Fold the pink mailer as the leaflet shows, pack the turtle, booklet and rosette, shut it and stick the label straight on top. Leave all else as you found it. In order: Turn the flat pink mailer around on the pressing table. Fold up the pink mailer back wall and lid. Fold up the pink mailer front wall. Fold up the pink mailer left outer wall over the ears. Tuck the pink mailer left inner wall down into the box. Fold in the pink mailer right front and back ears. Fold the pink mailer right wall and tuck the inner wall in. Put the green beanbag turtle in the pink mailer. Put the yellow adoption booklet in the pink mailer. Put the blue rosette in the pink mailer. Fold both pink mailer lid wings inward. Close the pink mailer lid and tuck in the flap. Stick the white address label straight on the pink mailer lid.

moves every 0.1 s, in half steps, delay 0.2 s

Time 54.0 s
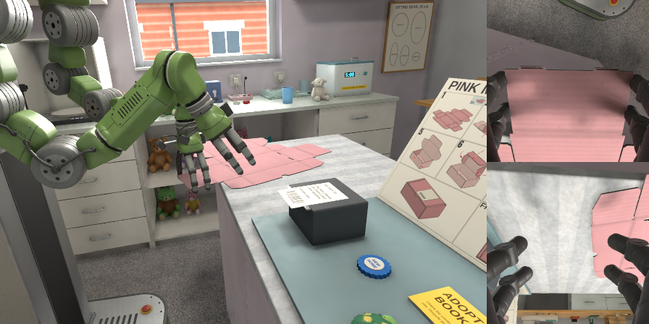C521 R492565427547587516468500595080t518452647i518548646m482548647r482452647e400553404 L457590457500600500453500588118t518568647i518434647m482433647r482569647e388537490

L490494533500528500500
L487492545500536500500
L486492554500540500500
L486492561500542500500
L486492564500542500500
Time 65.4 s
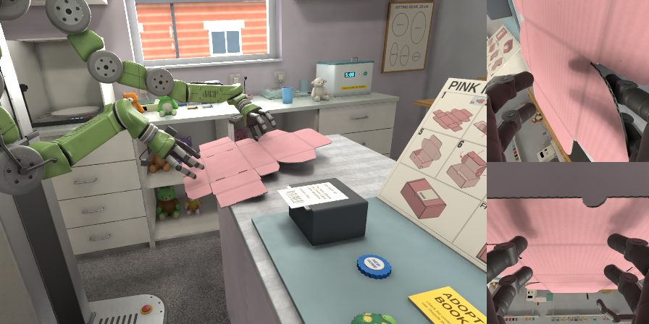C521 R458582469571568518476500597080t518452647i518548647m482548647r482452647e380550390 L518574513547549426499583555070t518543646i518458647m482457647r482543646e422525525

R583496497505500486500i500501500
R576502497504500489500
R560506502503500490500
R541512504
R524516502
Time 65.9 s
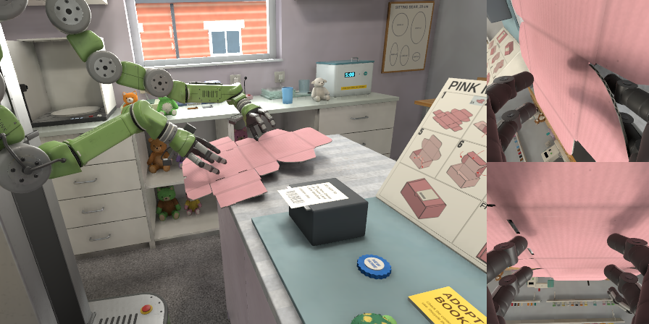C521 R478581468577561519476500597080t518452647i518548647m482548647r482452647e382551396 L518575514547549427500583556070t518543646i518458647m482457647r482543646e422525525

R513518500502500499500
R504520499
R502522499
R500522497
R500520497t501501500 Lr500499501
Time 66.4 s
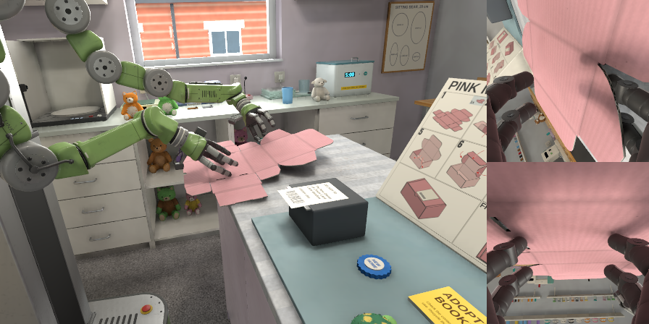C521 R482583469578559520476499597080t518452647i518548647m482548647r482452647e383552398 L517574513547549427500583556070t518544646i518458647m482457647r482544646e422525525

Lt500497501
R500520497497500500500
Ri500501500 Li500501500m500501500r500498500
Lt500494499i500508499m500508499r500492499
R499518496t502502501 Lt500489499i500515498m500516498r500485498
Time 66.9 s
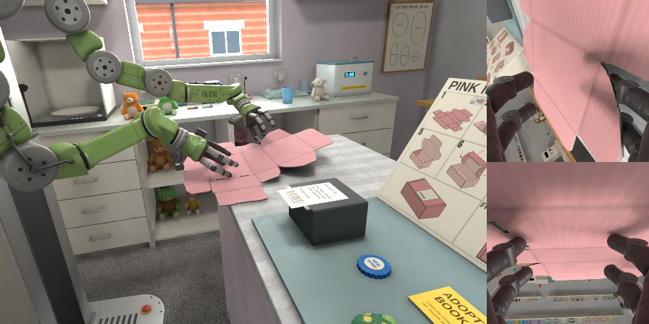C521 R483583469579558520476499597080t518451646i518547646m482548647r482452647e384552398 L518575513547549427500583556072t518545647i518458647m482457647r482543647e422525525

Lt500485498i500519497m500519497r500481497
Lt500492499i500509499m500508499r500491499
Rt501503501i500502501 L502496499t500490499i500507499m500507499r500492499
Li500502500m500502500r500497500
Rt501503500 Lt500494500i500500501m500500501r500499501
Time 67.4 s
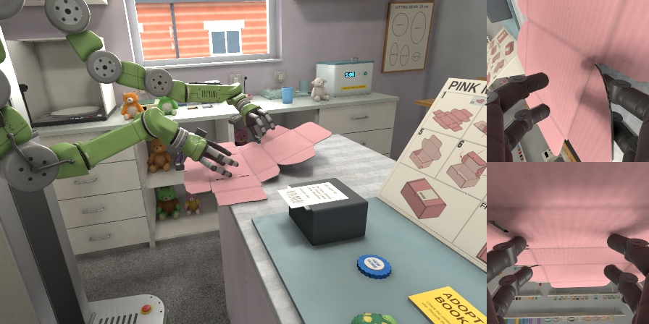C521 R483583469579558519476500597080t518451647i518547646m482548647r482452647e384552398 L518574514547549427500583556045t518535646i518474645m482474645r482529645e422525525

Lt500497500i500498501m500498501
Lt500498500i500496501m500497501r500502500
L500498497500502500500t500498500m500497501r500502500
Rt501503500i500503501 L497498492500504497500t500501500i500494501m500494501r500505500
L493496488502506496500t500506500i500488501m500488501r500511501
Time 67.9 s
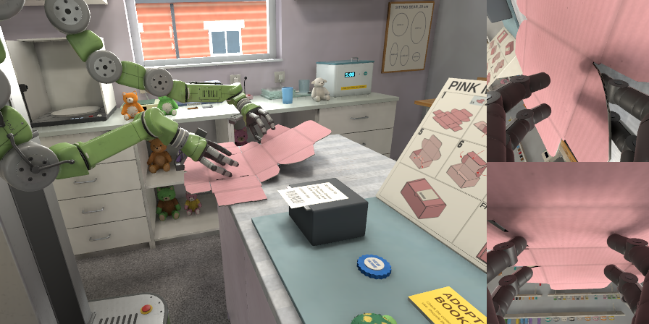C521 R483583469579558520476499597080t518451647i518547646m482548647r482452647e384552398 L518574514547549427501583556045t518534647i518473646m482474646r482528646e423525525

L486494475504510492500t500508500i500484501m500484501r500514501
Rt501504500 L480492467505514486500t500507500i500487500m500487500
L473492465507516482500r500507500
Ri500504501 L471488469507516480500
Rt501504501 L464486472509518476500
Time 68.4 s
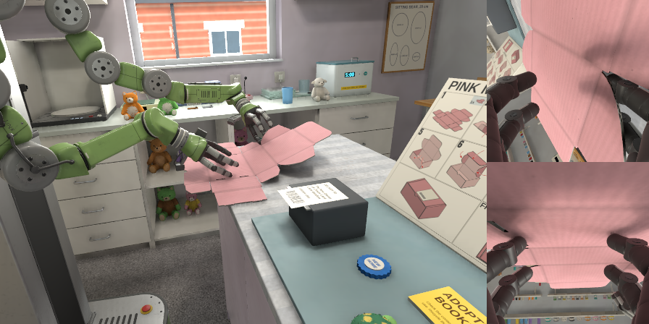C521 R483583469579558520476499597080t518451646i518547647m482548647r482452647e384552398 L515573509544548424512581558074t518547647i518458647m482458647r482544647e419527522

L457484473510518470500t501494500i500506500m500506500r500494500
L452484474511520464500t501486500i500516499m500516499r500482499
L448484474512522463500t501479499i500526496m500526496r500470497
Rt501506500i500506500 L446488476512522463500t501478498i500522495m500522495r500471496
Rt501506500i500507500 L446490478512520463500i500512498m500512498r500482498
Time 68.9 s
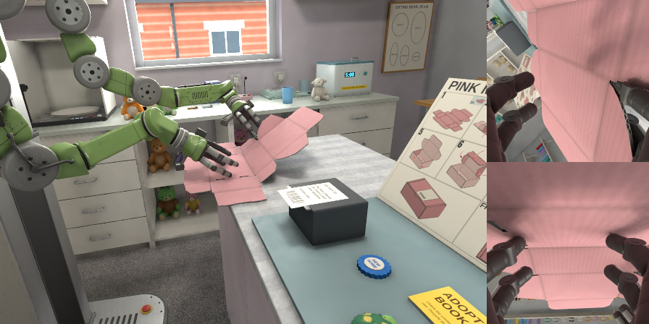C521 R483583469579558520476499597080t518450647i518546647m482548647r482452647e383552398 L506567505546543422543566562066t517547647i518465646m482465646r482544646e409533518

L445494481511520462500t501493499i500500501m500500501r499498500
L444498482512520460500t501499501i500493503m500493503r499508503
L445504487514518462500t501494500i500499501m500499501r499503502
L446508488514518462500t501494500i500499501m500499501r499501501
L447514490512516463500t500494500i500500501m500500501r499499500
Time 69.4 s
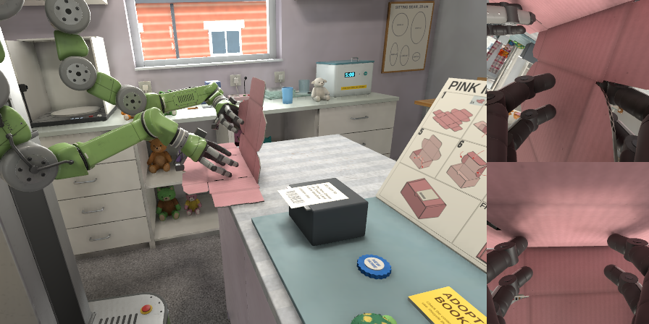C521 R483583469579558520476499597079t518453647i518548647m482548647r482452647e383552398 L494564502546537419569542559039t518533646i518478644m482479644r482526645e399538514

L447520490512516463500t500497500i500498501m500498501r500499500
L451524492512514463500t500500501i500491501m500491501r500504500
L454526492512514463500t500506500i500486501m500486501r500510501
Rt501503500 L460530493512512466500t500512500i500482501m500482501r500515501
L464532495511510472500t500513499i500485500m500485500r500514500
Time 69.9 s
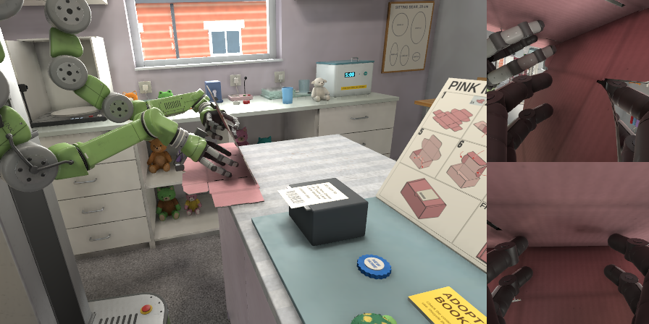C521 R483583469579558520476500597079t518453647i518548647m482548647r482452647e384552398 L480568500547530417586505550045t518534647i518473646m482473646r482529646e387544508

L473526498510508477500t501510499
L483520501508506484500t501505499
L497508502502502496500r500502500
L510494503497498510500t501499500
Rt501502500 L525480506491492524500t500497500
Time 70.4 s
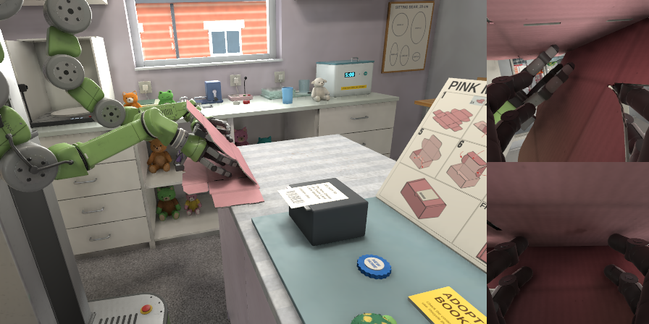C521 R483583469579558520476499597079t518453647i518548647m482548647r482452647e384552398 L473573499547527416588482544078t518550646i518456646m482456646r482544646e383546506

L538470511485488534500t500496500
L549466518482486542500t500495500
L552464526482484546500t500496500
L554466537485484547500t500496500e548468534
L549470548486484544500e551466537
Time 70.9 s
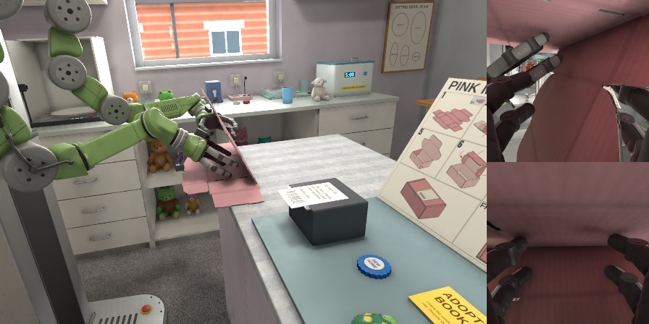C521 R483583469579558520476499597080t518453647i518548647m482548647r482452647e384552398 L481568501546530417586509551075t519547646i518456646m482456646r482544647e390542511

Re500502500 L539476558487486535500e549462541
Rt501502500 L530484565490488530500t500498501e542466541
L523486570493490523500t500500501e538470544
Ri500506500 L519488571496492518500
L512492559495494514500t500501500
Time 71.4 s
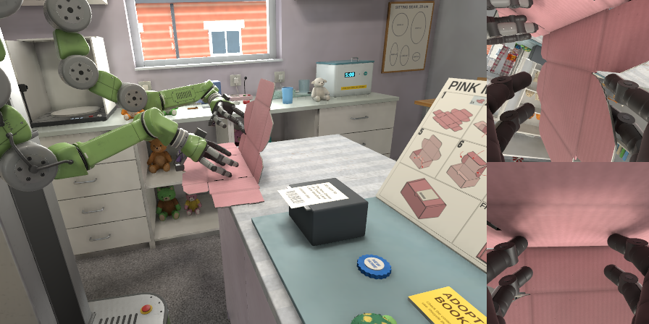C521 R483583469579558520476499597080t518452646i518548647m482548647r482452647e383552398 L491562513545536418572540557072t519543646i518456646m482456646r482545647e401535519

L508492544497494510500
L503498523
Rt501502501
hold
hold
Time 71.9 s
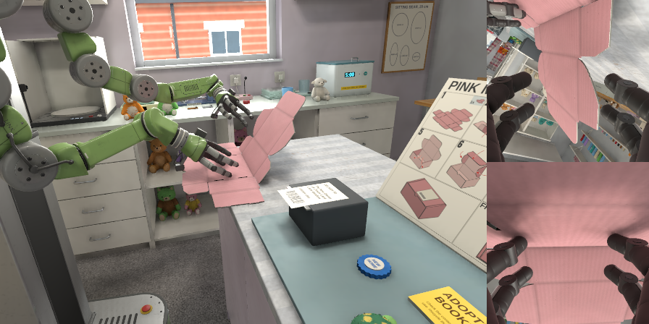C521 R483583469579558520476499597080t518452646i518548647m482548647r482452647e383552398 L494560526545538419564549559072t519544647i518456646m482456646r482545647e407530528

L502500499
hold
Ri500507500 L503502500
hold
Rt501501500 L502502499
hold
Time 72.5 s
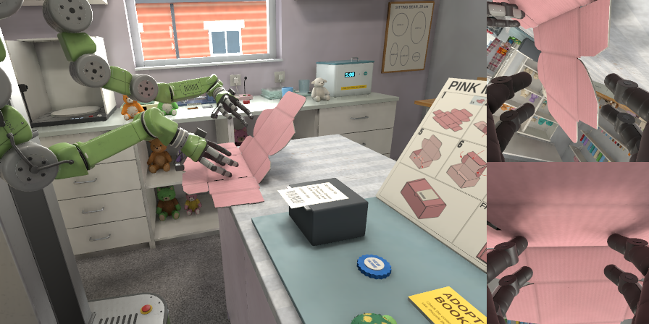C521 R483583469579558520476500597079t518452647i518548647m482548647r482452647e384552398 L494560527545538419564549559072t519544647i518456646m482456646r482545647e407530528

hold
R498514501498502504500 L497496500500496513500
R496508505498504507500 L493490498501492527500
R496496511497506512500 L486482498504488548500
R495486516495508516500i500507500 L480476497504484565500
R498480517494510522500i500502500 L478470497504480575500
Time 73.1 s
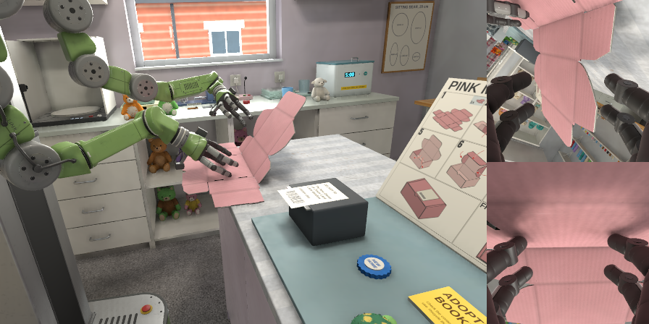C521 R483583470577561517478500598083t519452647i518551647m482548647r482452647e385551400 L493559526542547422551559563072t519544647i518456646m482456646r482545647e407528527

R501480512495508526500t500500499i500496500 L476470495504480578500
R506488505494504535500t499499500i500495500 L479478496508488567500
R512496503494502538500t499499500i500495500 L484490499510500550500
R517500502493500540500 L494510505515522516500
R516502501492500542500 L503526510518542484500
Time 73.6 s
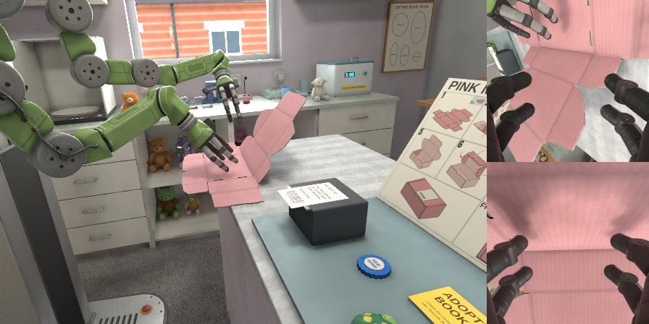C521 R483581473562577510484500599082t519452647i518550647m482548647r482452647e393549409 L487554527519568430505571570072t519544647i518456646m482456646r482545647e411517526

R516500501492500542500 L508540514521558464500
R514500502493500540500 L508542514522564456500
R514502502493500540500 L508544514521566451500
R513502500493500540500 L508544514521564451500
R514504499492500539500 L508544514521564451500
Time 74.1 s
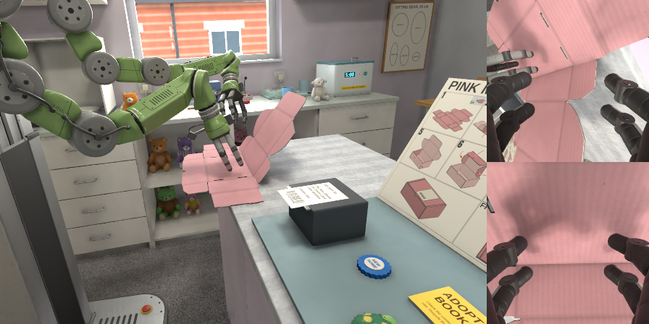C521 R487582474531595505484500599080t518452647i518548647m482548647r482452647e408542420 L489563530505577437548553569072t519544647i518456646m482456646r482545647e419516528

R513506500494500535500 L508544514521564451500
R510514500495500526500 L507542512520562454500
R504520499498500517500 L505538514518558458500
R499522498 L502526509514544469500
R498520497 L501516504510528480500
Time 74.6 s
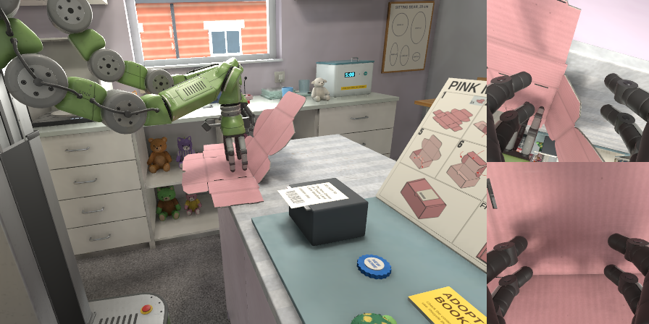C521 R489585474501600500483501599080t518452647i518548647m482548647r482452647e426531429 L492576535507585448595510529072t519544647i518456646m482456646r482545647e421527528

R498520497500500500500 L500506500504512489500
R498524497m500501500 L499502498502504496500
R496526495
Rr500501500
Rm500502500
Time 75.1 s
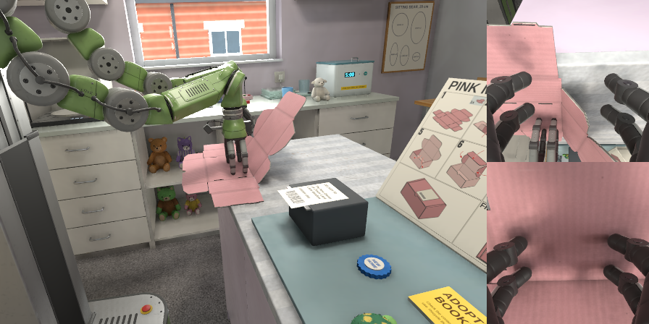C521 R489587474501600501483500599080t518452647i518548646m482547647r482451646e427531430 L491578536509587451599500516072t519544647i518456646m482456646r482545647e420529527

hold
L502500499
L505510494
Ri500501501m500503500r500502501 L508520484
L512524466
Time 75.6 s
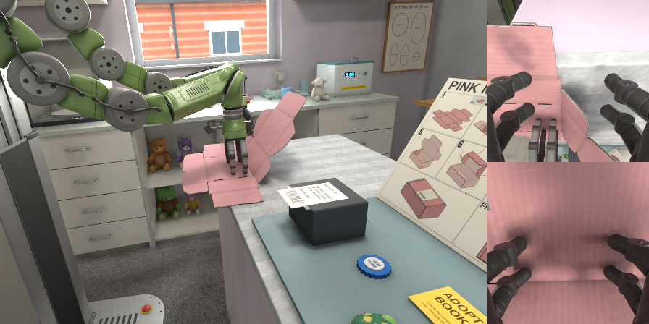C521 R490587474501600500483500599080t518452647i518548646m482547646r482451646e427531430 L492579536508586451599500516072t519544647i518456646m482456646r482545647e421529527

Rm500503501r500502502 L511520452500502500500
Ri500501502 L505512444
L492504446
L472500461
Rm500503500 L456500476
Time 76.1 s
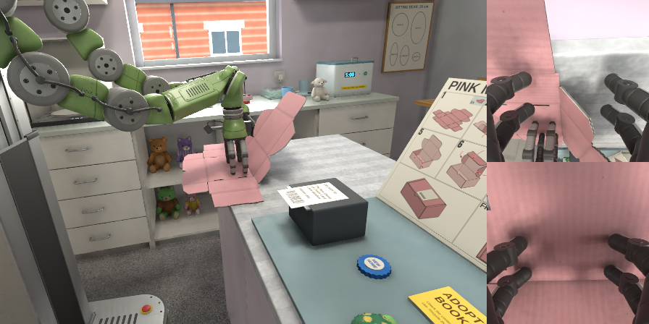C521 R490587474501600500483500599080t518452647i518548646m482547647r482452646e427531430 L493583525508587451599500516072t519544647i518456646m482456646r482545647e419533522

L449500486
L449500486
L455502477r500498500
R496526495m500499500r500502501 L463502468
Rm500498500 L475502461r500495500
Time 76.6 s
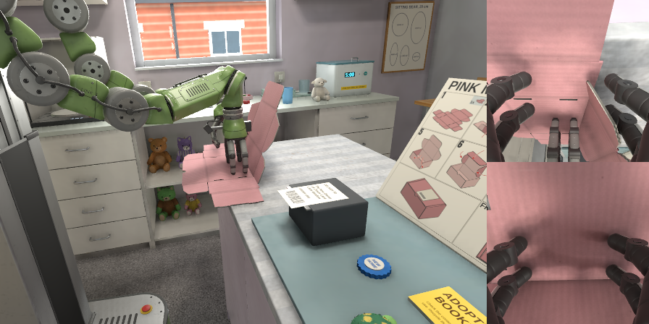C521 R490586474501600500483500599080t518452647i518548647m482550647r482451647e427531430 L480582520509587451599499516072t519544647i518456646m482456646r482548646e407539516

L486502458
Rr500503501 L492502456r500495500
L497502457r500495501
L505502461r500495501
L510502470
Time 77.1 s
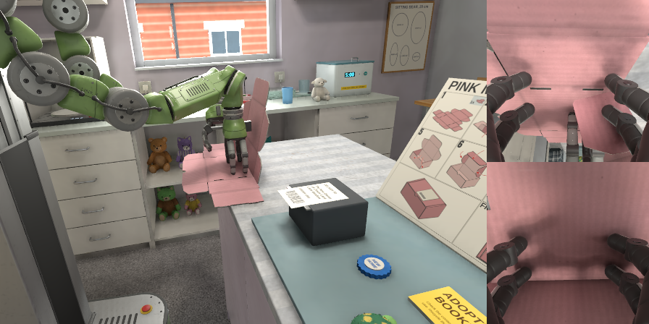C521 R490586474501600500483500599080t518452647i518548647m482548647r482451647e427531430 L476582510508587451599500516072t519544647i518456646m482456646r482544646e401542511

Ri500502501 L507500490r500499500
Rr500503501 L500500510502500499500
L488496517509498496500r500502500
L473492511518498494500r500503500
L464488492528496491500r500503500
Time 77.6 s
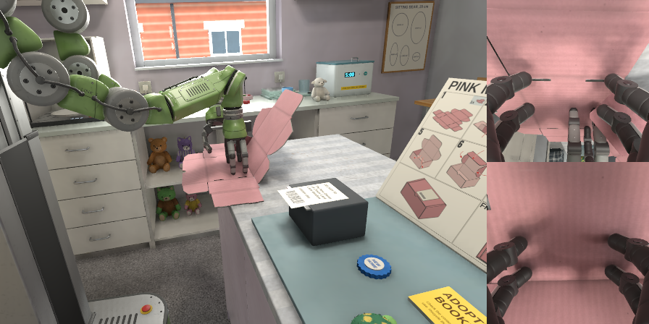C521 R490587474501600500483500599080t518452647i518548647m482548647r482452646e427531430 L476582507509587451599499516072t519544647i518456646m482456646r482541647e401542510

L461484475534496489500
L459482463537496486500r500502500
Rr500504502 L459482463537494486500
Rm500499500 L459482466537494486500r500501500
L459484466536496488500
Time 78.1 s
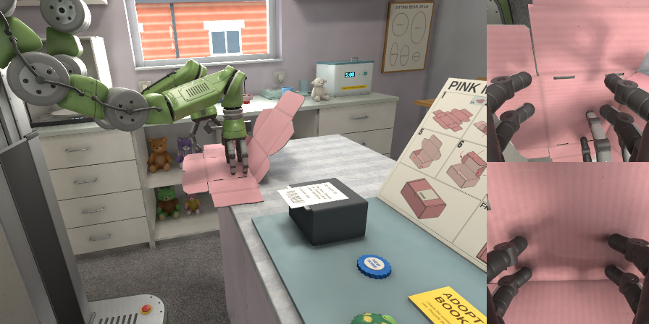C521 R490587474501600500483500599080t518452647i518548647m482548647r482452646e427531430 L465578503522596481597482518072t519544647i518456646m482456646r482544647e383547501

Rr500503501e495506496 L456494463530496490500e433514491
L452506461522496493500
L450524460512498496500
L454536462504500499500
L468548471
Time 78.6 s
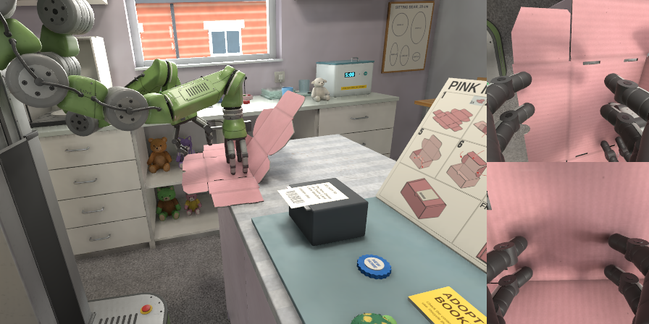C521 R490586474501600500483500599081t518452647i518549647m482548647r482452647e427531430 L453577495531595504594469515072t519544647i518456646m482456646r482545647e365549499

L485550481
L498542491
L502526496
Ri500500501e496518498 L504512499500500500500e497498500
Rr500502501
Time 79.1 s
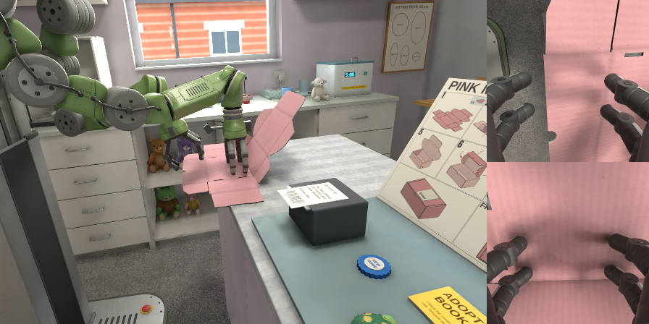C521 R490586474501600500483500599081t518452647i518549647m482548647r482452647e427531430 L449588490531595505594469515072t519544647i518456646m482456646r482545647e357550501

L503502500
hold
hold
Rm500501500 L510502503
L521500504
L532498506
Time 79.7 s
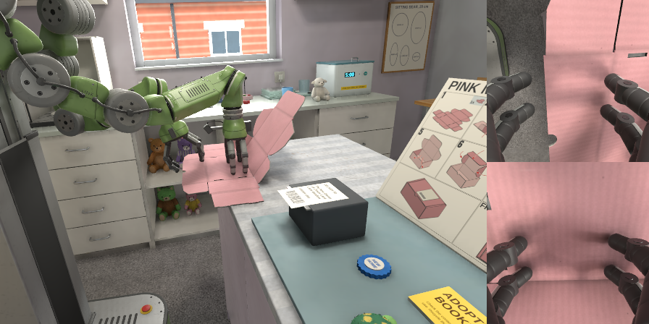C521 R490586474501600500483500599080t518452647i518548647m482548647r482452647e427532430 L449588490531595505594469515072t519544647i518456646m482456646r482545647e357550501

L539492505
L534480505
L528464504
L524454505
L525450503i500505501m500505501
